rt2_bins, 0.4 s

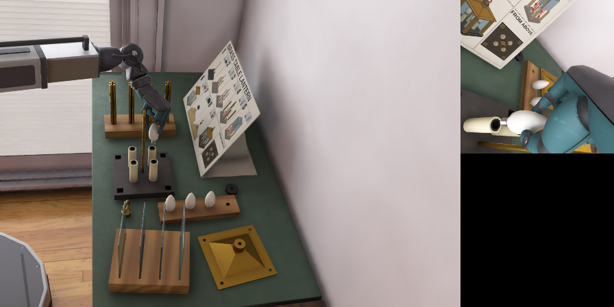R 697 -48 959, -24 -32 -92, 80 -60 0, 7, tips 15 26 122, 16 64 122, 7 33 70, -8 29 64, -17 31 57. Base. Camera 348 -1104 1906, 38 63 -67, 91 -39 15

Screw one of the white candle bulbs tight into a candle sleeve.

0 127 129 121 127 129 127 255 128 128 128 128 128 128 128 128 128 128 128 128 128 128 128 128 128 128
